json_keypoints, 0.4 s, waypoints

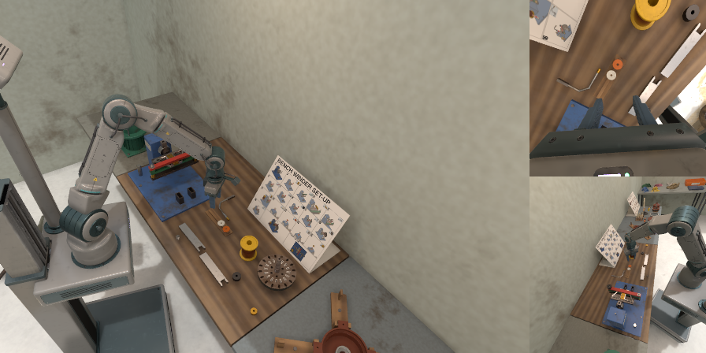R 518 81 999, -1 0 -100, -56 -83 0, 52. Base. Camera 311 -853 2033, 30 67 -68, 94 -33 9
{"arm": {"points": [518.3, 80.5, 1119.0, 537.7, 110.8, 999.0, 497.6, 50.9, 999.1]}, "base": [0.0, 0.0, 0.000]}

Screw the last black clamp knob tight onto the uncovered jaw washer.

{"arm": {"points": [526.1, -28.6, 1080.8, 528.1, 7.6, 960.8, 522.5, -64.4, 960.8]}}
